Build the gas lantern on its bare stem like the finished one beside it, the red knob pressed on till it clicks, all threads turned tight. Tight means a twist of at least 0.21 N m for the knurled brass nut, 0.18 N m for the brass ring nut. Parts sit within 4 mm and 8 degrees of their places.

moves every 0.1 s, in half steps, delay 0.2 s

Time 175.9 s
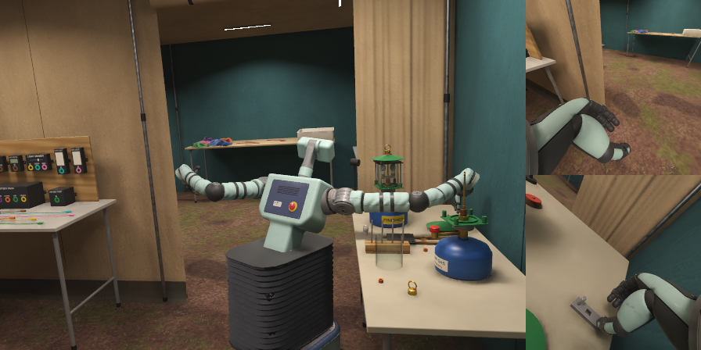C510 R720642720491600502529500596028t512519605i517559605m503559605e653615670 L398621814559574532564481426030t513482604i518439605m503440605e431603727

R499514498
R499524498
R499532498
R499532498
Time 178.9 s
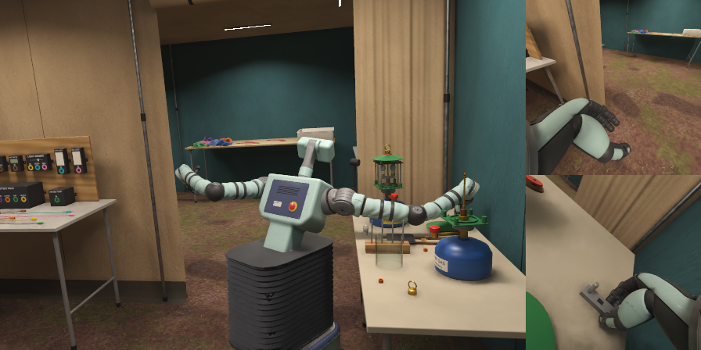C510 R720653719492600503530500595015t513526605i518554605m503554606e653631675 L398621814559574532564481426030t513482604i518439605m503440605e431603727

Rt501514496i499494498m500496498
Rt501516495i499492497m500495498
Rt501514495
R497480500m500495498
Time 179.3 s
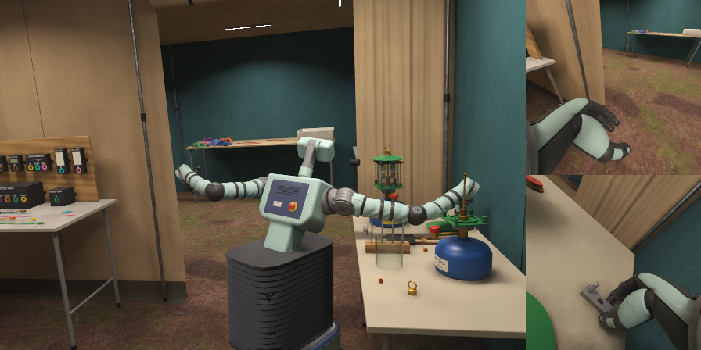C510 R720653719492600503530500595014t513528604i517554605m503554605e653631675 L398621814559574532564481426030t513482604i518439605m503440605e431603727

R493458497t501513496
R479438495500506500500
R464422494500512500500
R449414489500518500500
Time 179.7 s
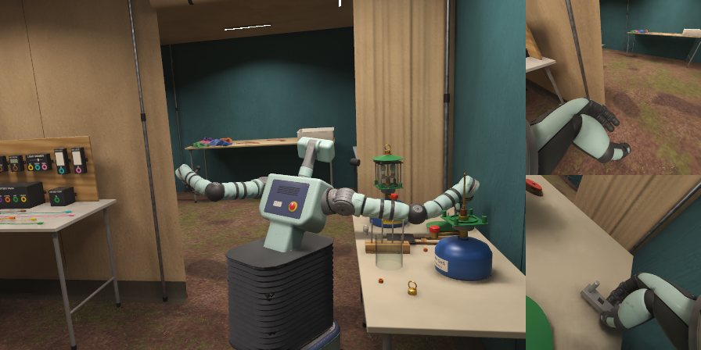C510 R719648719492600503531500595013t513528604i517554605m503554605e653627672 L398621814559574532564481426030t513482604i518439605m503440605e431603727

R436410486501522502500e479468439
R431408485501524502500e477464443
R432410486501524502500
R440424491501520502500
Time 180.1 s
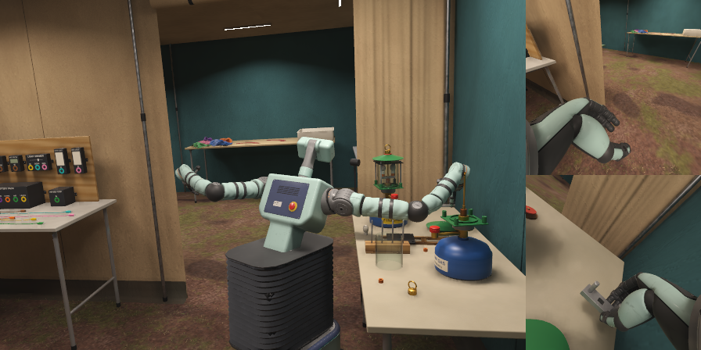C510 R708629716493600504545500589013t513528604i517554605m503554605e648620659 L398621813559574532564481426030t513482604i518439605m503440605e431603727

R453438492501514502500
R465456492501508502500
R479472495500504500500
R489484498500502500500
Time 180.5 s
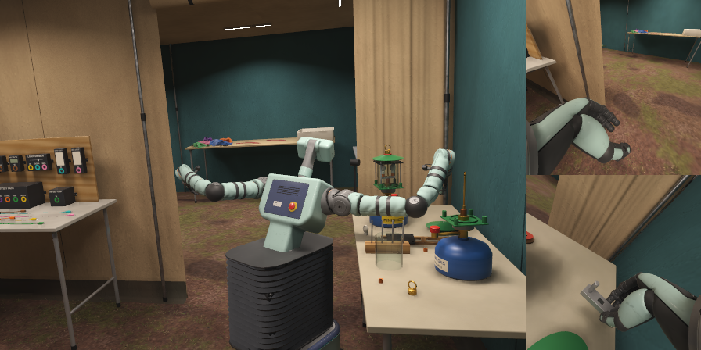C510 R696615715493600505556500583013t513528604i517554605m503554605e645614653 L398621814559574532564481426030t513482604i518439605m503440605e431603727

hold
hold
hold
hold
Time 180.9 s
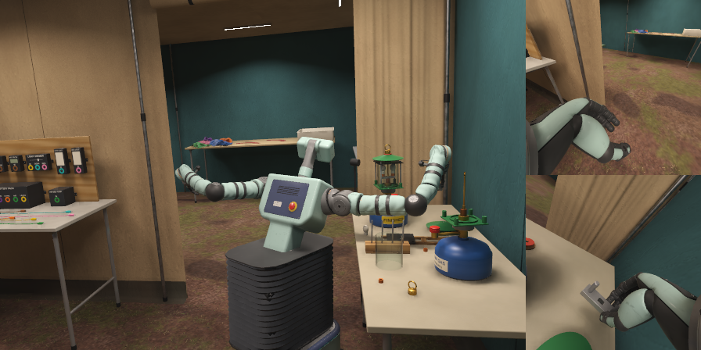C510 R695612714493600505558500582013t513528604i517554605m503554605e644613652 L398621814559574532564481426030t513482604i518439605m503440605e431603727

R496492498 L497498500
R496484498e495482496 L496492498e497492495
R495474496e490462490 L496482498e492484491
R494464495502500499500e485448486 L495472496500500497500e486478490
R495458496e484436484 L495466496e482474488
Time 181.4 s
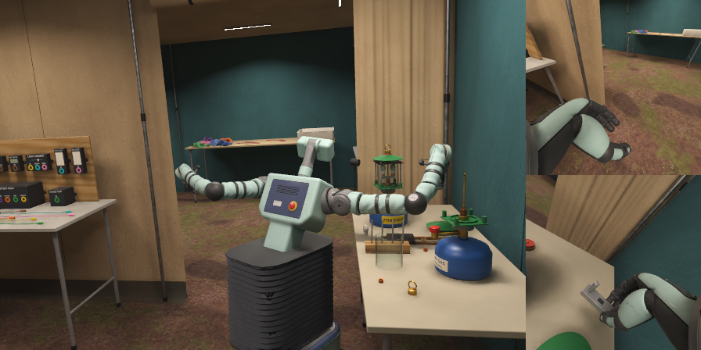C510 R694609714493600505558500582013t513528604i517554605m503554605e643609651 L398619813559574532564481426030t513482604i518439605m503440605e430601726

R496450498e484424487 L497458500e479470488
R497444500e482418488 L497450500e479466488
R497448500e483422490 L497452500502500499500e480466489
R497456500e486432490 L498458501e480470489
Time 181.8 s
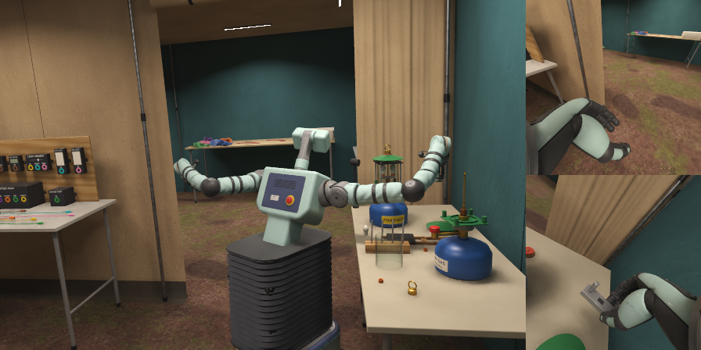C510 R694599713493600506558499582013t513528604i517554605m503554605e640592648 L398609813560573532564480426030t513482604i518439605m503440605e426595723

R497458500502500499500t500513496e486436490 L498460501e480472489
R499456498e487438492 L497460500e479470490
R499456498e492444496 L497458500e479468490
R499456498e494450499 L500456500e479466490
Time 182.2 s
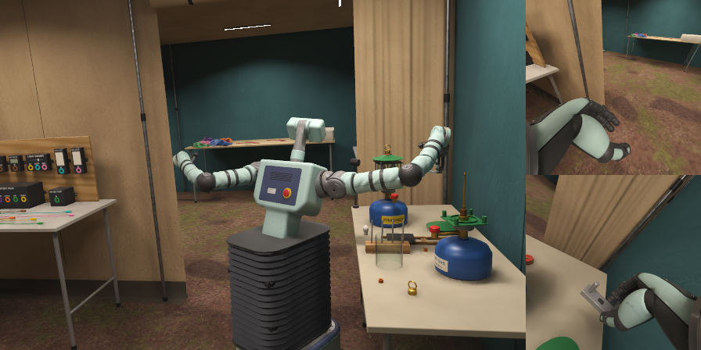C510 R694589713493600506558499582013t512528604i517554605m503554605e636577646 L398600813560573533564481425030t513482604i518439605m503440605e422588721

R497456500e498458501 L500458500e480468492
R498454501e500462503 L498456501e481468494
R498460501e499466506 L497460500e482468495
R498462501e499468506 L498462501e484470494
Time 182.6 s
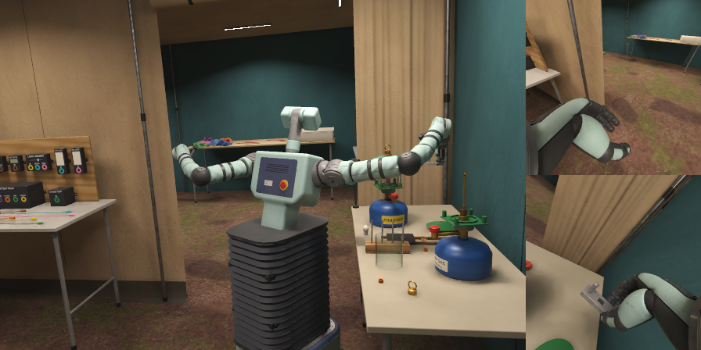C510 R694580713494600506557498582013t512528604i517554605m503554605e636567646 L398591813560573533564481425030t513482604i518439605m503440605e417580719

R499458498e499468506 L498460501e482470495
R497454500e499464506 L499456498e482468495
R498456501e497460507 L499456498e482468495
R498458501e497460507 L497458500498500501500e483468497
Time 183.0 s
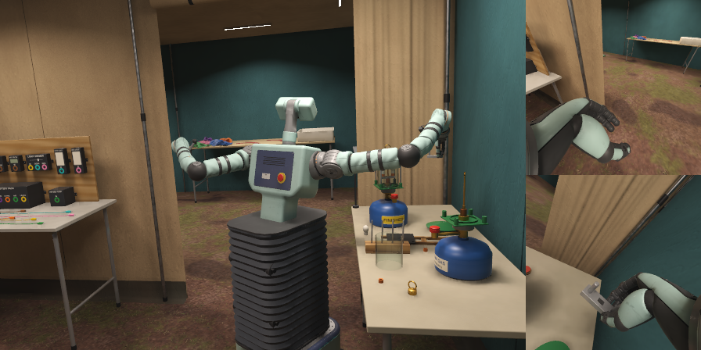C510 R694571713493600506557498582013t512528604i517554605m503554605e635559647 L398582813560573533564481425030t513482604i518439605m503440605e413573718

R498460501e496462505 L498460501e484468499
R498462501e497464507 L498462501e486470498
R500460500e497464507 L500460500e486470498
R500460500e497462507 L500460500e486470498
